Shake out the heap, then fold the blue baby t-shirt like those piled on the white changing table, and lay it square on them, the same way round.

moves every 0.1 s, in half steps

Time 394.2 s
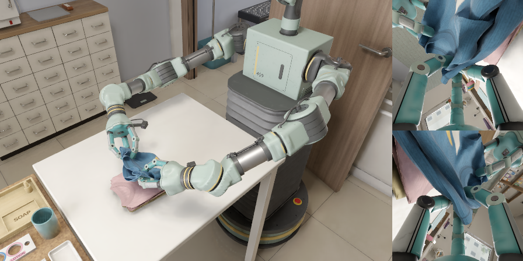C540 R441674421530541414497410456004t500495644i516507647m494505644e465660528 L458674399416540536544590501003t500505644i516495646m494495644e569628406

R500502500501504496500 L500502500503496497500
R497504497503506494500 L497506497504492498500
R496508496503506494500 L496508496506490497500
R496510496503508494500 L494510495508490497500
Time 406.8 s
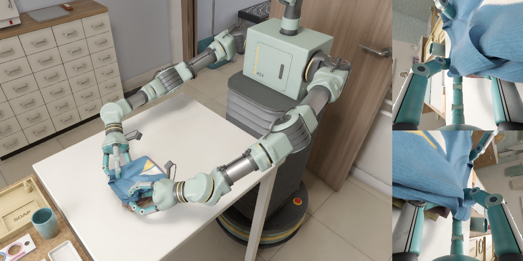C540 R433689415519539410426446461014t500484646i513507646m487507646e471663520 L449689393410539519539554575014t500516646i512493645m487492646e562640410

Rt500499501m499501501 Lm499500500
hold
Ri500500499
Rm501500500
hold
Li501500501
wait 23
Lt500499501i505497500m501500501
Li507496499
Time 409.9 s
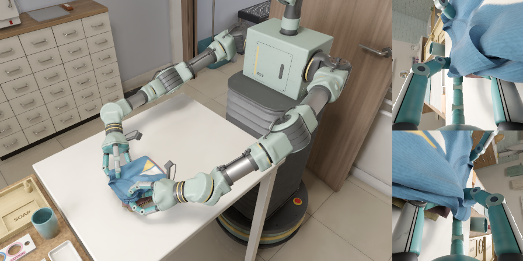C540 R433689415519539410426446461016t500483646i513508646m486508646e471663519 L449689393410539519539554575016t500516646i514492646m486492646e562640410

Lt500498501i507496499
Li508495500
Li510494501
Lt500501500i511494501
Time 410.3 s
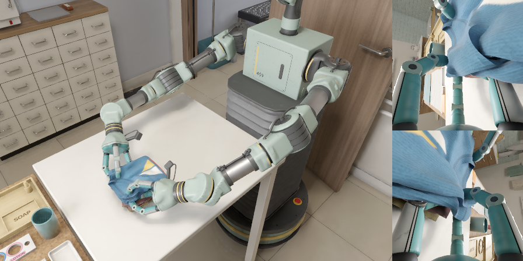C540 R433689415519539410426446461016t500483646i513508646m486508646e471663519 L449689393410539519539554575020t500514647i522488646m487492647e562640410

Lt500503499i511494501
Lt500504498
Lt500504498
hold
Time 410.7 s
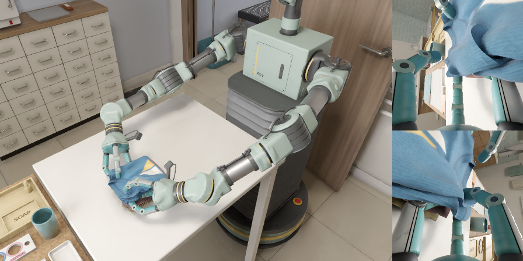C540 R433689415519539410426446461016t500483646i513508646m486508646e471663519 L449689392410539518539554575030t500516646i533481647m487492647e562640410

Lt500502501
R507496504 Lt500500503
Lt500496503
Lt500492502
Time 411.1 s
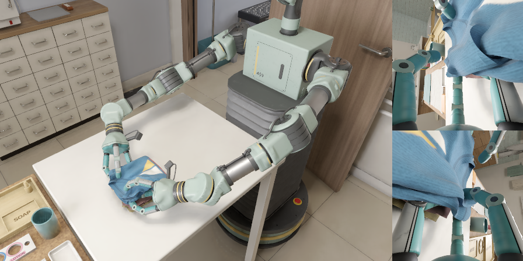C540 R433689415519539410426446461016t500483646i513508646m486508646e470663520 L449689393410539519539554575030t500515648i534481647m487492647e562640410

hold
Lt500497500
Lt500503499
Lt500504499
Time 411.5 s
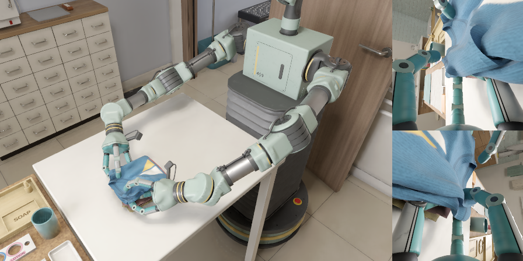C540 R433689415519539410426446461016t500483646i513508646m486508646e470663520 L449689393410539519539554575028t500512648i534481647m487492647e562640410

Lt500504499
hold
Rt500502500i508504499 Lt500502500
Rt500503500 Lt500503500
Ri508505500 Lt500503499
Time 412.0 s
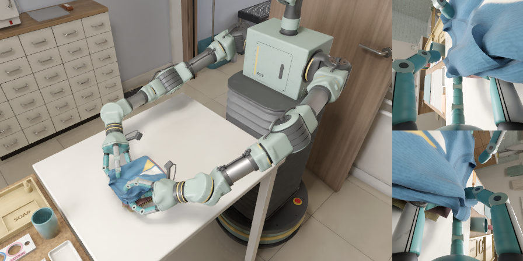C540 R433689415519539410426446461018t500485646i518510645m487508646e470663520 L449689392410539519539554575030t500515647i534481647m487492647e562640410

Rt500501500i510506501 Lt500503499
Rt500499500i511507501
Ri511506501 Lt500500501
Ri508505500 Lt500499502
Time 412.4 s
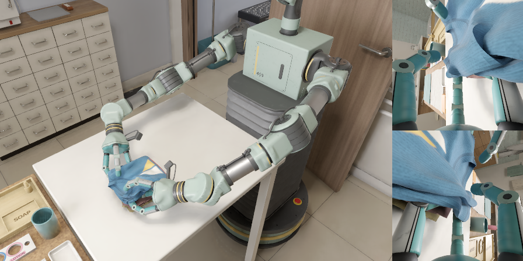C540 R433689415519539410426446461027t500485646i529517646m487508646e470663520 L449689393410539519539554575032t500517646i534481647m487492647e562640410

Lt500497502
Lt500496502
Lt500497501
Lt500499499
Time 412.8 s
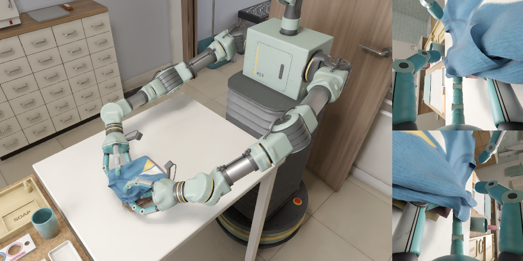C540 R433689415519539410426446461030t500485646i534520646m487508646e470663520 L449689393410539519539554575029t500514648i534481647m487492647e562640410

Lt500501498
Rt500499500 Lt500502498
Lt500504499
Lt500505500
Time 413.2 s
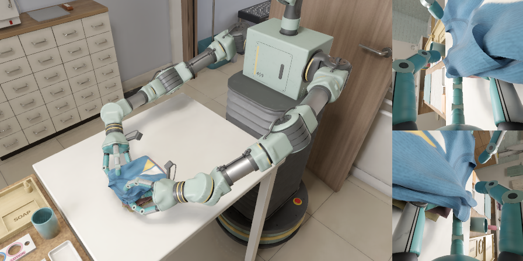C540 R433689415519539410426446461031t500485646i534520646m487508646e470663520 L449689392410539519539554575029t500514646i534481647m487492647e562640410

Lt500506501
hold
hold
R502496507 L506500500t500500502
R499498510 L508500497501500501500t500497502
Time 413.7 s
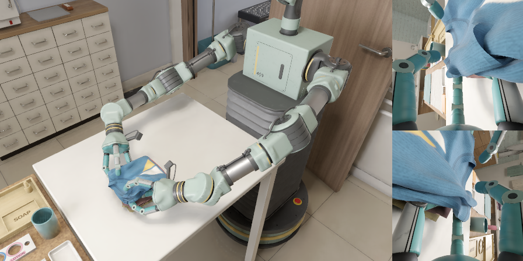C540 R433689415519539410426446461031t500484646i534520646m487508646e470663520 L449689392410539519539554575032t500518647i534481647m487492647e562640410

R495498511500502497500 L510500493501498501500t500495502
R492498514 L511500488504498501500t500494500
R491498516498504496500 L511498485504496501500t500496499
R489498517498504496500t500501500 L512498484t500500498
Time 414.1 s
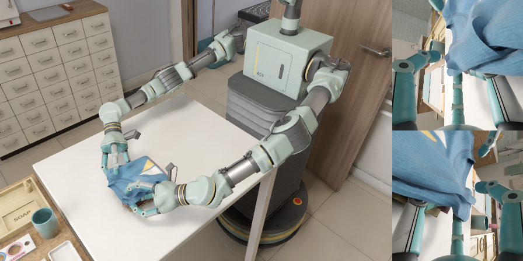C540 R431689416519539410425447461031t500484646i534520646m487508646e470662520 L450690391410539519538553576028t500512648i534481647m487492647e563641410

R487498520t500501501 L514496483503496503500t500503499
R484498523500504497500 L515496481501496501500
R481496523499504499500t500499502 L518496478501494501500t500503500
R480496525500506500500t500497501 L518498478t500504500
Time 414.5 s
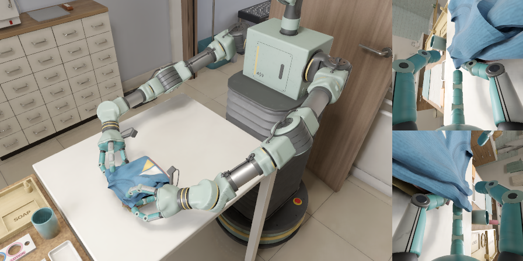C540 R428690419518537409423448463030t500486647i534520646m487508646e469662521 L452690387409538517536552578030t500514647i534481647m487492647e564642409

R478496526500506500500 L518498478500494500500
R480498528t500496499 L518496478t500501500
R480498528 L519496480500496500500t500499500
R484492526500502500500t500499499 L519494482
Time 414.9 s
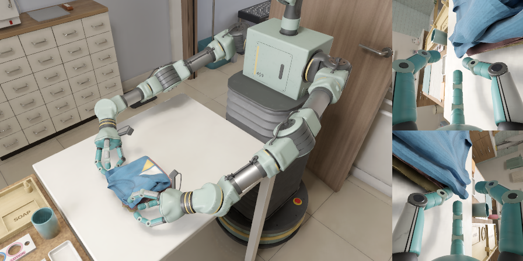C540 R424690423516538409422448465032t500483647i534520646m487508646e468661523 L454690383409538515534552579032t500517647i534481647m487492647e565642408

R489488523t500502499 L521492484t500499500
R492488523t500503500 L519490488
R495490520 L518488489
R494488519 L515488492
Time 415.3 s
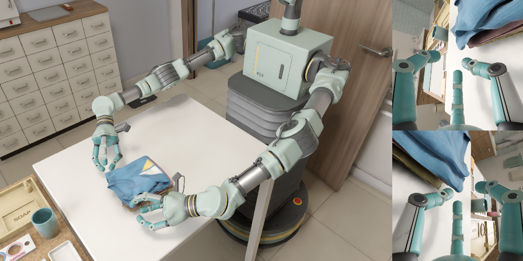C540 R420689426515538409421448466031t500484646i534520646m487508646e467660524 L457689379408537514533552579031t500516646i534481647m487492647e567642407

R496488516 L514490494
R498488514 L511490494
L510492498
hold
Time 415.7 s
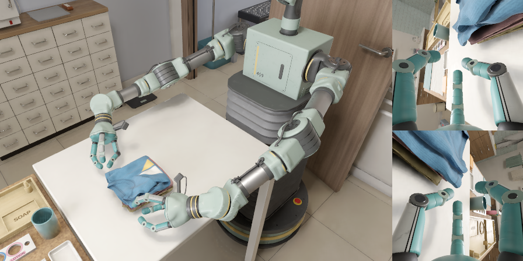C540 R419688428515538409421449466031t500485647i534520646m487508646e467659524 L458688378408537514533552579031t500516646i534481647m487492647e568641407

hold
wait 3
R509496505
R510496507 L504496507
R510496507
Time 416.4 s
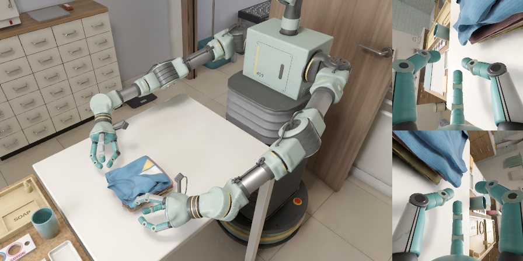C540 R419688428515538409421448466031t500485647i534520646m487508646e466659525 L458688378408538514533552579031t500516646i534481647m487492647e568641406

hold
hold
hold
R509496503
R510496501500500497500
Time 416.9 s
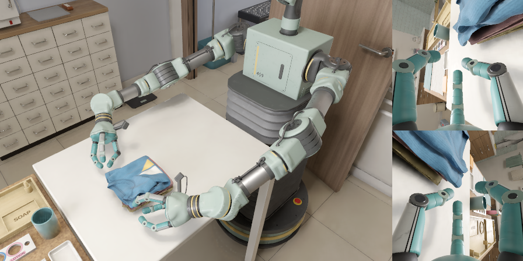C540 R419688428515538409421448466031t500485647i534520646m487508646e466660526 L458688378408537514533552579031t500516646i534481647m487492647e568640406

R513496501500502497500
R513496501501502496500
R513496501501502496500
R513496498500502494500
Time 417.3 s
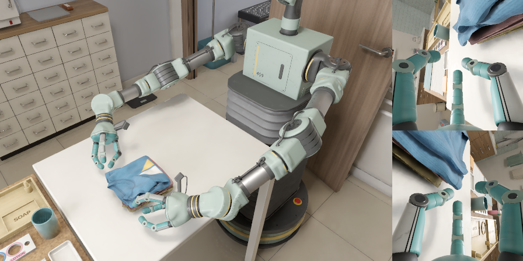C540 R420688427515538409420451466031t500485647i534520646m487508646e466660526 L458688378408537514533552579031t500516646i534481647m487492647e568640406

R514496497500502494500
R515498495500504494500
R518498495501502496500
R520498494
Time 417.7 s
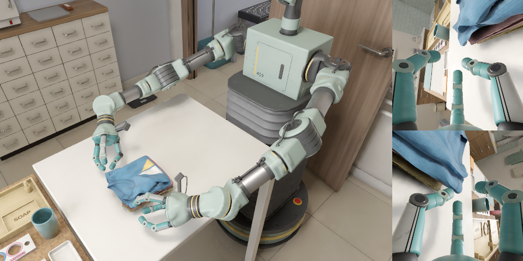C540 R421688426515537408418453467031t500485647i534520646m487508646e467662526 L458688378408537514533552579031t500516646i534481647m487492647e568640406

R521496492
R521496489
R521496489
R520496491
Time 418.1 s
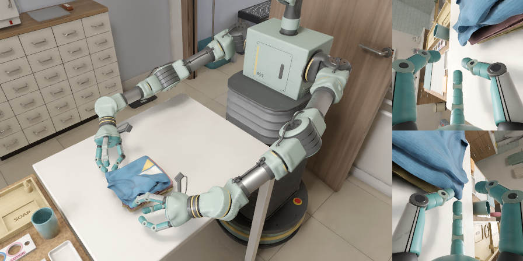C540 R424688423515538409418454467031t500485647i534520646m487508646e467663525 L458688378408537514533552579031t500516646i534481647m487492647e568640406

R520496491
R518498492
R515498492
R514496494
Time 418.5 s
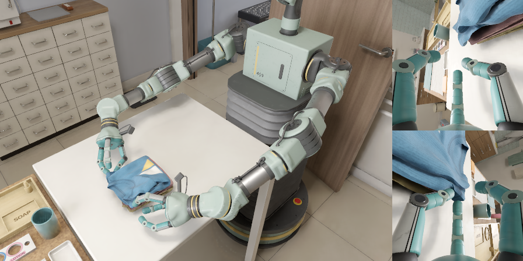C540 R426688421515538409418453467031t500485647i534520646m487508646e468664525 L458688378408537514533552579031t500516646i534481647m487492647e568640406

R513496495
R511494497
hold
R509496503
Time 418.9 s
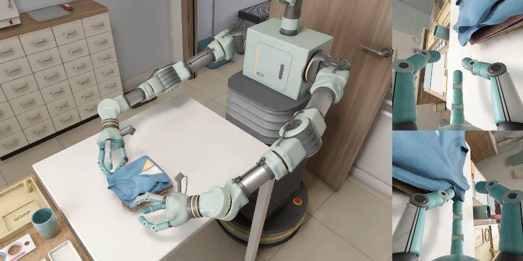C540 R427688420515538409418454467031t500485646i534520646m487508646e468664524 L458688378408537514533552579031t500516646i534481647m487492647e568640406

hold
hold
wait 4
R502496504
R500496503
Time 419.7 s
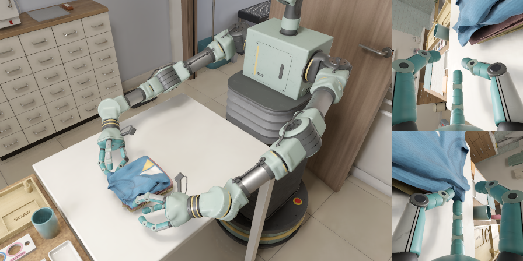C540 R427688420515538409418454467031t500485646i534520646m487508646e468664525 L458688378408537514533552579031t500516646i534481647m487492647e568640406

hold
hold
hold
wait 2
R507496501500502500500
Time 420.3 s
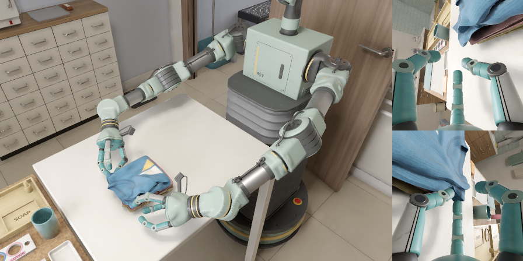C540 R426688420515538409418454467031t500485646i534520646m487508646e468663524 L458688378408537514533552579031t500516646i534481647m487492647e568640406

R507496498
R507496496
R505494494500502500500
R505494494
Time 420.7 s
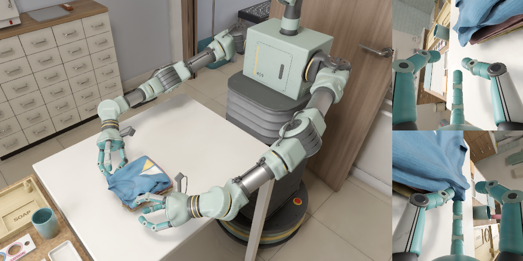C540 R426688419514538408417454468031t500485646i534520646m487508646e469663523 L458688378408537514533552579031t500516646i534481647m487492647e568640406

R505494494
R504494498500502500500
hold
hold
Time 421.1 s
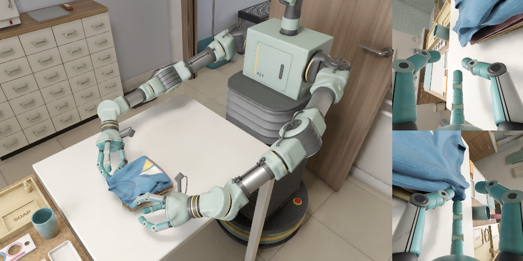C540 R426688418514538408417454469031t500485646i534520646m487508646e469662521 L458688378408537514533552579031t500516646i534481647m487492647e568640406

R506496505
hold
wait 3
R502494510500500503500
R499492516502498504500
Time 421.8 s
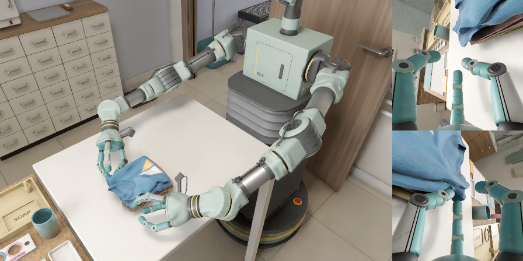C540 R426688418513538408417453469031t500485646i534520646m487508646e469662522 L458688378408537514533552579031t500516646i534481647m487492647e568640406

R495490523503496506500
R492486526503494506500
R494482527506494505500
R494480527507494507500
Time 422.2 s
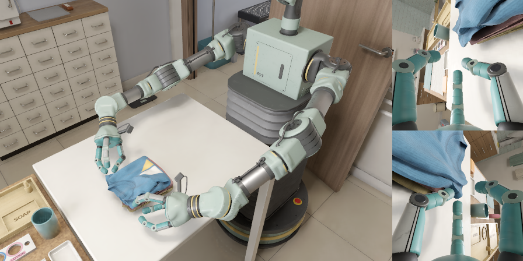C540 R424686422515540410420452465031t500485646i534520646m487508646e468660523 L458688378408537514533552579031t500516646i534481647m487492647e568640406

R497478527510494510500
R498476526510494510500
R499476521512494508500
R503478517509494505500
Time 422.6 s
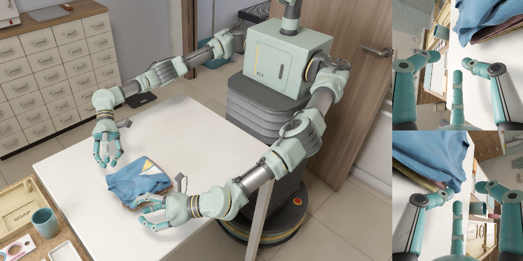C540 R423684425516547413423450459031t500485646i534520646m487508646e466657526 L458688378408537514533552579031t500516646i534481647m487492647e568640406

R503480511509494505500
R505484510
hold
R506492505501500501500
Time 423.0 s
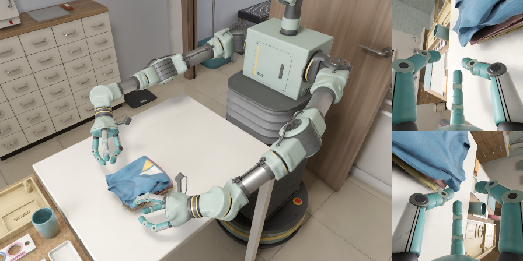C540 R423682426517550415425450456031t500485646i534520646m487508646e465654525 L458688378408537514533552579031t500516646i534481647m487492647e568640406

hold
hold
hold
R513492507500496503500 L504492504487504499500
R517486508500490508500 L506486505476508497500
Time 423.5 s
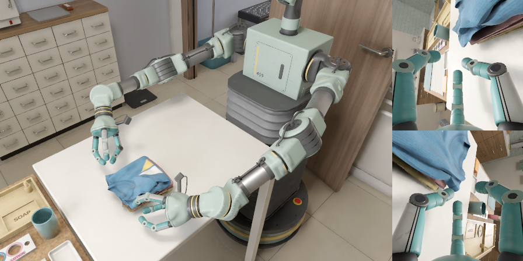C540 R423681426517550415425450456031t500485646i534520646m487508646e465653525 L458688378408538514534552578031t500516646i534481647m487492647e568640406

R523482508500488511500 L506482505466512495500
R523480508500486511500 L507480507465514497500
R526480508500486511500 L506480505462516497500
R524482506500486511500 L506482505463516496500
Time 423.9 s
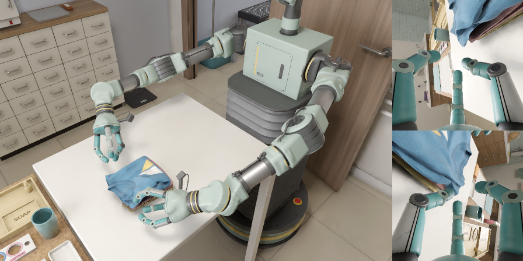C540 R426679427520552417432446450031t500485646i534520646m487508646e464653527 L459685378410542513540566564031t500516646i534481647m487492647e569636405

R524482506499486513500 L504482507463516496500
R524482506498486511500 L504482507463516496500
R524482506498486511500 L504482507462516497500
R524484503498486511500 L504482507462516497500
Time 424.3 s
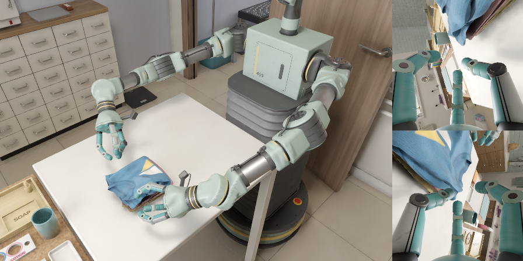C540 R430677427523553418440441445031t500485646i534520646m487508646e463652528 L459683379412546512546577544031t500516646i534481647m487492647e570632405

R526486502499484513500 L504482507462518497500
R526488502499484513500 L504484507462518497500
R527490501499484513500 L503484506460520498500
R527492501499486513500 L502484507462520500500
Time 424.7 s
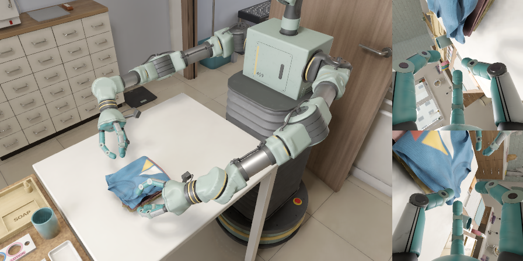C540 R433675427526554420448438441031t500485646i534520646m487508646e463651528 L459681379413549510550583524031t500516646i534481647m487492647e570629405

R527492501498484511500e509500481 L502484507462522500500
R528494499498484511500 L502484507462522500500
R528494496496484513500 L502484507460524498500
R530496495498484514500 L500484508460524498500
